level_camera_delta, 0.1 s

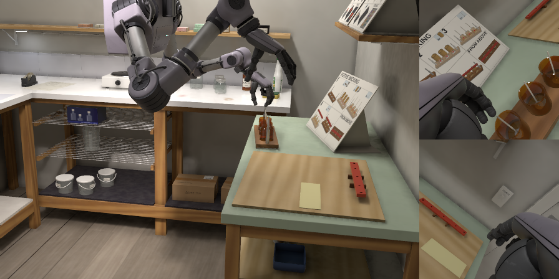R 168 208 1319, 0 100 0, 99 0 -16, 96, tips 15 -12 123, 26 105 124, 5 106 125, -16 106 122, -40 102 103. L 235 435 2072, 0 100 0, -92 0 39, 32, tips 15 -23 124, 23 -71 125, 5 -71 125, -11 -41 66, -27 -38 59. Base. Camera 571, 1 28 96, 100 -2 0

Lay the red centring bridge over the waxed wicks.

R500500500 L501490500500491500501t500501500i500499500m500500500r500500500l500501500 B500500500
